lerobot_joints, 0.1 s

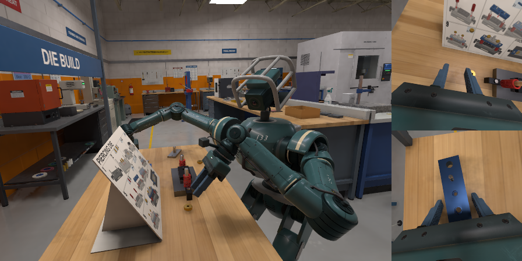R joints -48 125 22 68 -86 80 106, 456 -626 16, -14 -48 -86, -96 27 1, 68. L joints 78 37 -53 123 -116 96 48, 469 93 117, 59 -27 -76, -43 -90 -1, 38. Torso joints 266. Base. Camera 807 598 445, -55 -80 -23, -82 57 -4
{"right_j1.pos": -47.5, "right_j2.pos": 125.3, "right_j3.pos": 22.2, "right_j4.pos": 67.9, "right_j5.pos": -85.9, "right_j6.pos": 80.4, "right_j7.pos": 106.4, "right_grip.pos": 62, "left_j1.pos": 78.3, "left_j2.pos": 37.5, "left_j3.pos": -52.9, "left_j4.pos": 122.9, "left_j5.pos": -115.7, "left_j6.pos": 95.6, "left_j7.pos": 48.2, "left_grip.pos": 34, "t1.pos": 266.3, "forward.pos": 0.0, "left.pos": 0.0, "turn_left.pos": 0.0}

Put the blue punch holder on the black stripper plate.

{"right_j1.pos": -47.4, "right_j2.pos": 125.3, "right_j3.pos": 22.2, "right_j4.pos": 67.9, "right_j5.pos": -85.8, "right_j6.pos": 80.5, "right_j7.pos": 106.3, "right_grip.pos": 25, "left_j1.pos": 78.3, "left_j2.pos": 37.5, "left_j3.pos": -52.9, "left_j4.pos": 122.9, "left_j5.pos": -115.7, "left_j6.pos": 95.6, "left_j7.pos": 48.2, "left_grip.pos": 34, "t1.pos": 266.3, "forward.pos": 0.0, "left.pos": 0.0, "turn_left.pos": 0.0}
